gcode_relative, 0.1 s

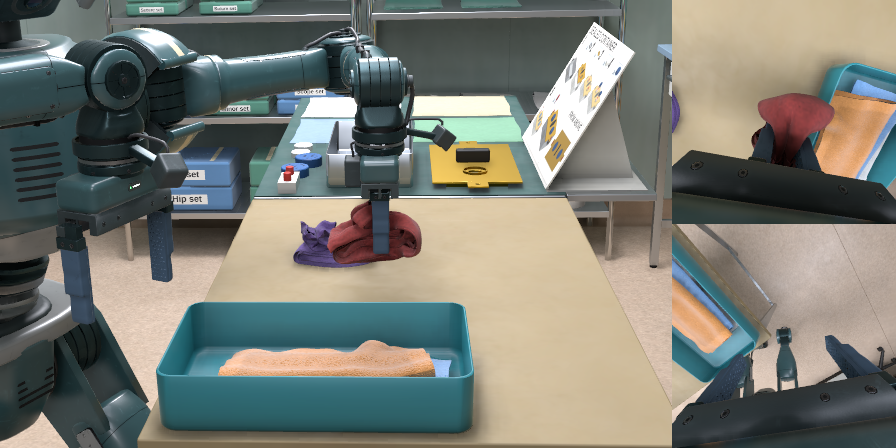R 349 -169 205, 0 -1 -100, 6 -100 1, 109. L 398 259 129, 0 0 -100, 48 -88 0, 23. Base. Camera 1017 -852 576, -50 81 -32, 85 52 -3

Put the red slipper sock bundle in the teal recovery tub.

T2 G91 G1 X8.1 Y-12.3 Z-0.2 A0.0 B0.0 C0.0 S21.1
